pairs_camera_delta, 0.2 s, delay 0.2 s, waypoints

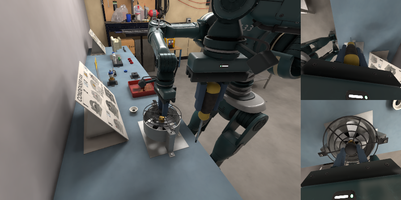R 52 44 583, -1 83 56, -30 -54 79, 34. L 136 12 332, 1 83 56, -100 3 -2, 29. Base. Camera 508, 0 -83 -56

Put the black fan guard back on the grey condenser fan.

R: position x=+0 y=+11 z=+10 grip=-34 | L: position x=+0 y=+0 z=+0 grip=-29 | base forward=+0 left=+0 turn_left=+0.0
